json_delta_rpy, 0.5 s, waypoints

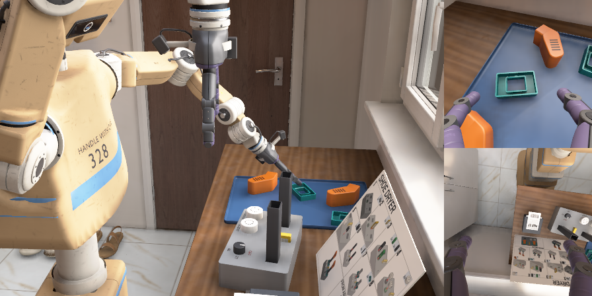R 342 -224 1364, 0 0 -100, 0 100 0, 126, tips 0 -74 146, 0 74 147. L 544 515 929, 67 21 -71, 31 -95 0, 110, tips 0 64 146, 0 -63 146. Base. Camera 395 -984 1626, -4 93 -38, 100 4 -1

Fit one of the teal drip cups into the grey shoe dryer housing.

{"right": {"position": {"x": -0.2, "y": -0.1, "z": -0.1}, "rotation": {"roll": 0.1, "pitch": 0.1, "yaw": 0.0}}, "left": {"position": {"x": 29.3, "y": 13.8, "z": -61.8}, "rotation": {"roll": 0.3, "pitch": -0.6, "yaw": 2.3}, "grip": 0.88, "thumb": {"thumb_x": 0.0, "thumb_y": 0.2, "thumb_z": -0.5}, "index": {"index_x": 0.0, "index_y": -0.3, "index_z": -0.1}}}
